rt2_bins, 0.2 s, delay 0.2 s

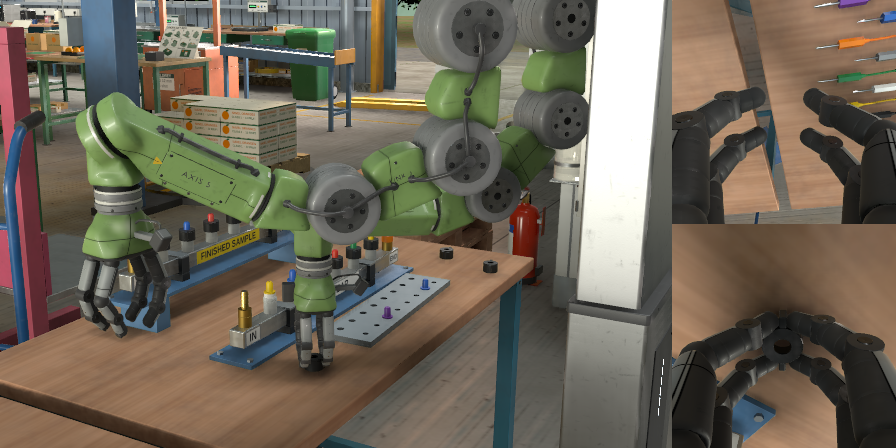R 364 117 22, 0 0 -100, -63 77 0, 5, tips 19 -11 146, 18 10 146, -18 11 146, -18 -13 146. L 426 495 204, 0 0 -100, 17 99 0, 28, tips 18 22 147, 18 -22 146, -18 -22 147, -18 22 147. Base. Camera -379 1342 633, 48 -84 -26, -87 -50 0

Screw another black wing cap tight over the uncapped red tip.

0 139 109 144 128 127 178 255 128 128 128 128 128 128 128 128 128 128 128 128 128 128 128 128 128 128 197 128 128 128 128 128 128 128 128 128 128 128 128 128 128 128
